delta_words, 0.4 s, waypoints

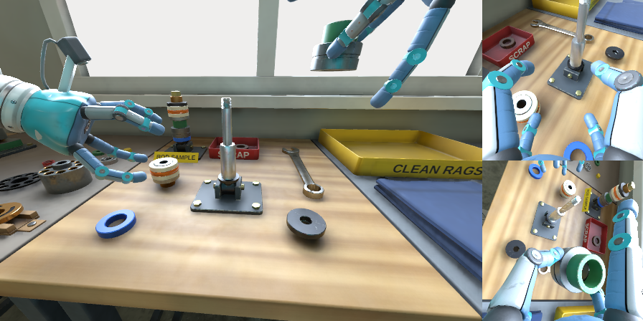R 112 -36 237, -62 71 32, 46 0 89, 47, tips 0 -7 123, 83 0 119, 0 54 123, -76 0 122. L -151 92 265, 80 48 37, 61 -62 -49, 91, tips 0 52 123, 52 0 123, 0 -52 124, -52 0 123. Base. Camera 211, 0 41 91, 100 0 0

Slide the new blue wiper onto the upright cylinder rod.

R right 1 up 1 tipaway 0 close 15t500530475i502500498m500442475r500500500 L left 41 down 16 near 52 tipaway 1 cw 11 tipright 4 open 1t500500500i500500500m500500500r501500500 B500500500
